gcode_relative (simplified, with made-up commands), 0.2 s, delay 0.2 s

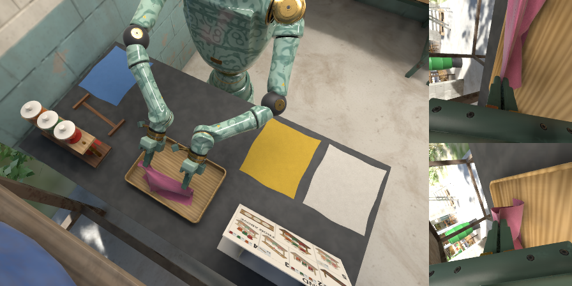R 700 -13 100, 75 0 -66, -66 1 -75, 2. L 702 169 100, 75 0 -66, -66 0 -75, 2. Base. Camera 829 392 1035, -33 -21 -92, -49 87 -2

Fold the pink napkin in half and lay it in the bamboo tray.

T1 G91 G1 X-12.2 Y0.2 Z-10.2 A0.1 B0.9 C0.1 S0.2
T2 G91 G1 X-12.7 Y0.4 Z-10.4 A0.0 B1.0 C0.0 S0.5
